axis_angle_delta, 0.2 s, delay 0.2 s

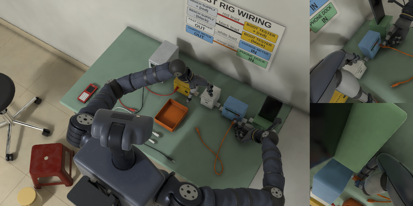R 603 -169 40, 14 98 -14, 11 -15 -98, 1, tips 16 37 124, 17 54 125, 6 52 125, -10 43 56, -22 42 51. L 558 12 159, -22 -17 -96, -85 51 11, 96, tips 15 12 123, 21 -106 124, 4 -106 125, -13 -107 122, -28 -104 102. Base. Camera -230 -374 1569, 39 32 -86, 59 -81 -3

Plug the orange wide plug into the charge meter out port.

right position: 0.9 0.0 -0.1; rotation: 0.98 0.10 -0.14 2.9; gripper: 0.0; thumb: 0.4 3.7 -2.0; index: 0.2 -1.7 -0.7; middle: -0.1 -1.5 -0.9; ring: 0.0 -0.1 0.0; little: 0.0 0.0 0.0
left position: 0.1 0.0 -0.1; rotation: -0.03 1.00 0.01 0.1
base: 0.0 0.0 0.0
